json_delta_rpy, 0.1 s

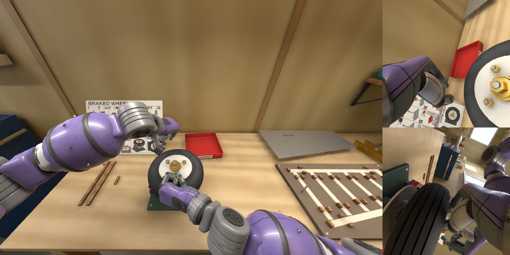R 424 60 989, 96 14 -25, -13 99 6, 2, tips 15 34 124, 16 57 125, 7 45 63, -10 43 56. L 555 95 1028, 33 23 -92, -75 65 -11, 9, tips 15 -30 125, 15 -64 125, 6 -44 74, -10 -40 66. Base. Head 0 34. Camera 165 0 1358, 83 0 -57, 0 -100 0

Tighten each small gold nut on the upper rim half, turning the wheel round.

{"right": {"rotation": {"roll": 0.0, "pitch": 0.0, "yaw": -0.9}, "grip": 0.00}}
